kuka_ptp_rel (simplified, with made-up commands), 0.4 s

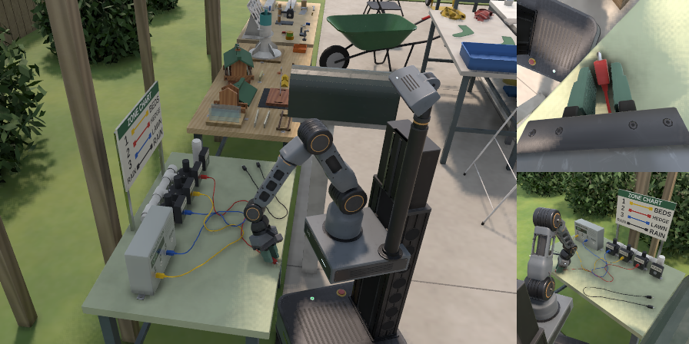R joints -2 23 126 31 50 -145, 375 87 839, -24 39 -89, 84 54 1, 23. Torso joints 439. Base. Camera 753 1290 2061, -21 -80 -56, -97 25 2

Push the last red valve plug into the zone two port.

PTP_REL {A1 0.05, A2 0.14, A3 -0.14, A4 -0.05, A5 0.22, A6 0.08}
GRIP(0.0)
